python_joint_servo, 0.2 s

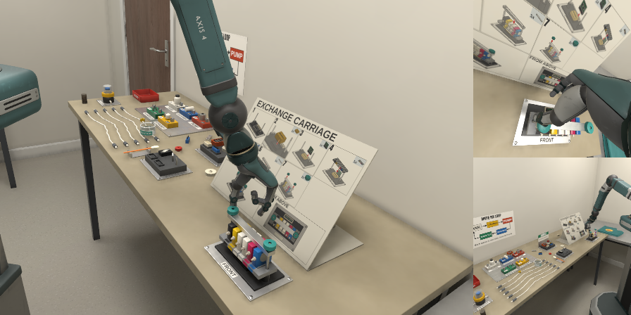R joints 75 58 102 -4 0, 214 -505 95, -6 22 -97, 25 -94 -23, 32, tips 23 12 125, 15 76 125, 6 43 74. Torso joints 836. Base. Camera -480 -528 541, 90 8 -42, 12 -99 7
arm.servo_j([1.305, 1.008, 1.785, -0.069, 0.002])
arm.gripper.move(0.032)
arm.move_thumb(0.023, 0.012, 0.125)
arm.move_index(0.015, 0.076, 0.125)
arm.move_middle(0.006, 0.043, 0.074)
torso.move(0.836)
base.move(0.000, 0.000, 0.000)

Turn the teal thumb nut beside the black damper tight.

arm.servo_j([1.332, 1.011, 1.776, -0.063, -0.002])
arm.gripper.move(0.023)
arm.move_thumb(0.016, 0.022, 0.124)
arm.move_middle(0.007, 0.043, 0.074)
base.move(0.000, 0.000, 0.001)
